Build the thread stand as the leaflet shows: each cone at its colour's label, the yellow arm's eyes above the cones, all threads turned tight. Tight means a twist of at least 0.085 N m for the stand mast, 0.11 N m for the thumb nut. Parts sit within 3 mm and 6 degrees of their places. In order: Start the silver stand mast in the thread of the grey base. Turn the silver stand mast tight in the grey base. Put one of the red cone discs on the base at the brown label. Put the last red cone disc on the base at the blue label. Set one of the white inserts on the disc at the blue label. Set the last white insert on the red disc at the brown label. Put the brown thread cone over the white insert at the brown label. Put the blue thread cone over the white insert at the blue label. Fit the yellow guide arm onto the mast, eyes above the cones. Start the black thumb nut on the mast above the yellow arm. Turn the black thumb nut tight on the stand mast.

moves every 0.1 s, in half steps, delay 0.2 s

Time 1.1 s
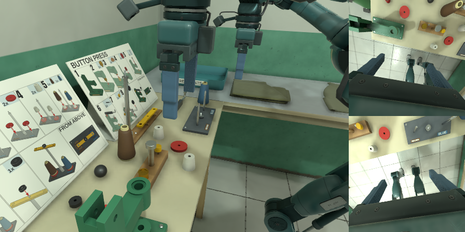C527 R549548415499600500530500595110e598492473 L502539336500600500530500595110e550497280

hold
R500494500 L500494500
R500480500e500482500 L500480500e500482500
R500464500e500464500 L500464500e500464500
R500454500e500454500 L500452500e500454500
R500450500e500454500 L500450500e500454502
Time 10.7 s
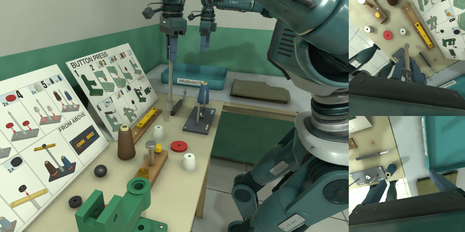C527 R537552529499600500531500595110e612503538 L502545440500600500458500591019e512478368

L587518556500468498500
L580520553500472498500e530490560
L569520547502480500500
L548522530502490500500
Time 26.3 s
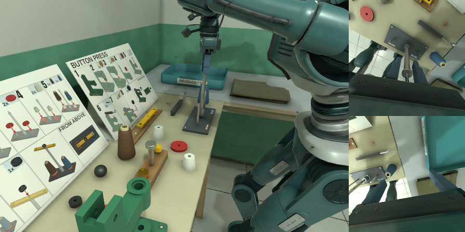C527 R537552529499600500531500595110e612502538 L529560458499600500481500598030e512495386

L500500500500388500500
L500500500500390500500
L500500500500390500500
L500498500500390500500e511474502
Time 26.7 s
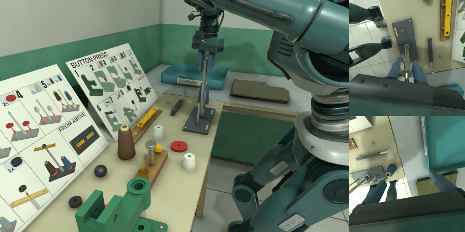C527 R537552529499600500531500595110e612502538 L530560458499600500415499552030e513491386

L500500500500390498500
L500500500500390498500
L500500500500390500500
L500500500500390500500
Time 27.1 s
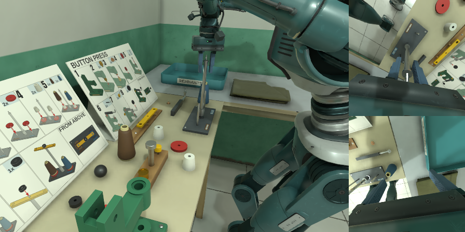C527 R537552529499600500531500595110e612502538 L529560458500600500404500473030e515487387

L502500500500390500500e517470505
L500500500500390498500
L500498500500388498500
L500500500500390500500
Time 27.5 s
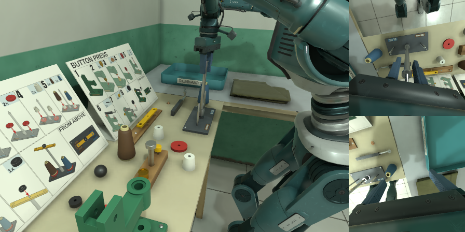C527 R537552529499600500531500595110e612502538 L530560458500600500454500411030e518481388

L500500500500390500500
L500500502500390498500
L500500500500390498500
L500500500500392500500
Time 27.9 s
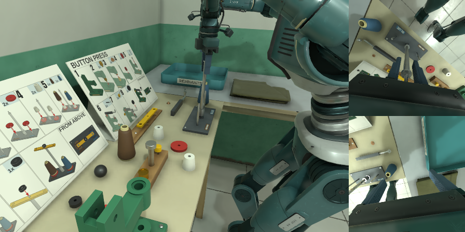C527 R537552529499600500531500595110e612502538 L530560458500600501535501406030e523475389

L500498500500410500500e533472513
L500500500500434498500
L498500500500464498500
hold
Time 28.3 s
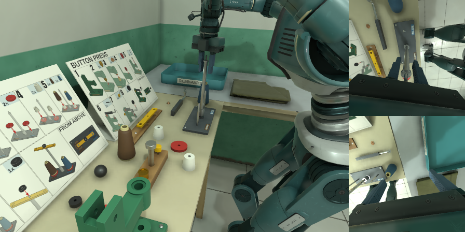C527 R538552529499600500531500595110e612502538 L530560458499600501585501448030e529470391

hold
L500500500500500500470
hold
hold
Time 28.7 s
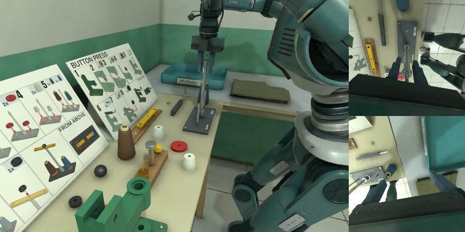C527 R537552529499600500531500595110e612502538 L529560458500600501588501453027e529469391

hold
L502500500498504502500
L502500500500526502500
L502500500500552500500
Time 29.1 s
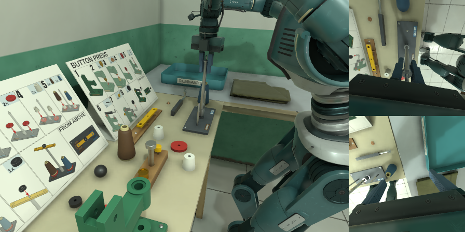C527 R537552529499600500531500595110e612502538 L529560458499600501588501452019e529469392

L502500500500580500500
L502500500500600500500
L502500500500610500500
L502500500502612500500
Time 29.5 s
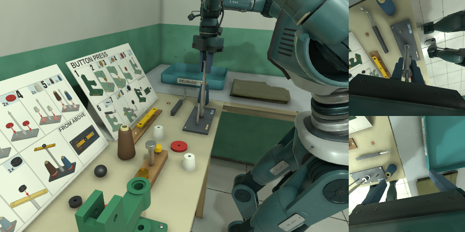C527 R537552529499600500531500595110e612502538 L529560458500600500550501413019e524473390

L502500500502610500500
L500500500500610500500
L500500500502610502500
L500500500502612502500
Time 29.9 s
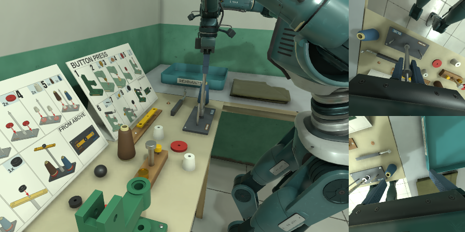C527 R537552529499600500531500595110e612502538 L529560458500600500469500405019e519480388

L502500500502612500500
L502500500500610500500
L502500500500610500500
L500500500500610500500e491518497
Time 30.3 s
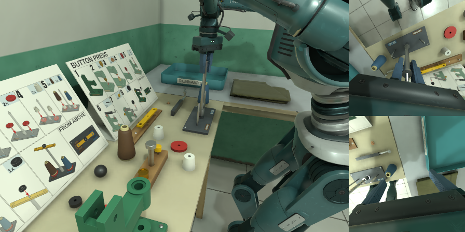C527 R537552529499600500531500595110e612502538 L529560458499600500409499458019e515486387

L500500500500612500500
L500500500502612500500
L500500500502610500500
L500500500500610502500
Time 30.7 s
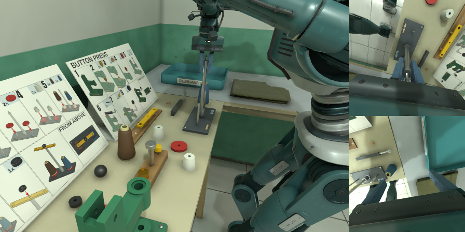C527 R537552529499600500531500595110e612502538 L529560458500600500408500539019e513491386

L500500500500610502500
L500500500502610502500
L500500500502612502500
L500500500500612502500e495512497
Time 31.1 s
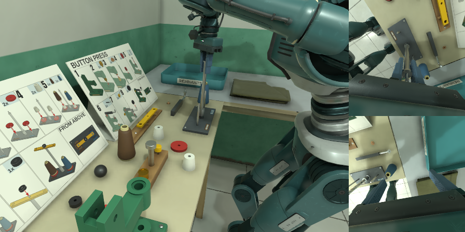C527 R537552529499600500531500595110e612502538 L529560458499600500466500594019e511495386

L502500500500612500500
L502500500500610500500
L502500500500610500500
L500500500502612500500
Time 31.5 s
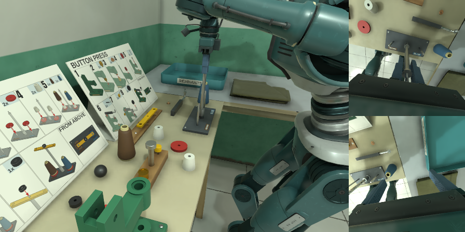C527 R537552529499600500531500595110e612502538 L529560458499600500547500589019e510499386

L500502500502612500500e498506498
L502502500502608502500
L502500500500590502500
L500500500500568500500
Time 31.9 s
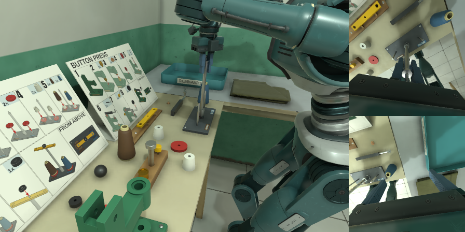C527 R537552529499600500531500595110e612502538 L529560458499600501596501526019e510500385

L500500500500538500500
hold
hold
L502500500500500500511
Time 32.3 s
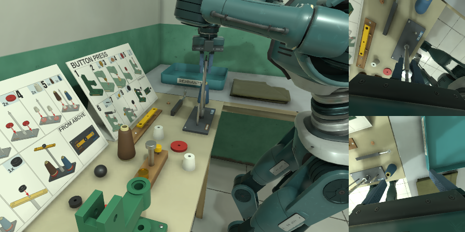C527 R537552529499600500531500595110e612502538 L529560458499600501600501494019e510502385

hold
L500500500
hold
L498500500500496500500
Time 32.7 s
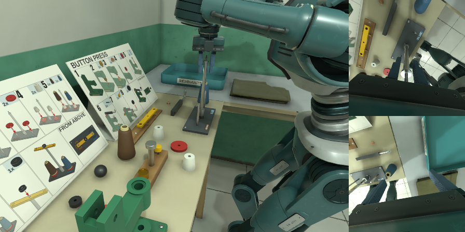C527 R537552529499600500531500595110e612502538 L530560458499600501600501494030e510502385

L500500500500474500500
L500500500500448500500
L500500500500420500500
L500500500500400500500
L500500500500392498500
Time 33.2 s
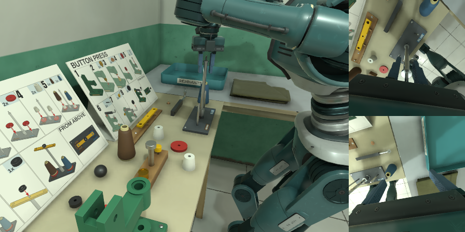C527 R537552529499600500531500595110e612502538 L529560458499600501598501521030e510501385

L500500500500390498500
L500500500500388500500
L500500500500388500500
L500500500500390498500e504482499
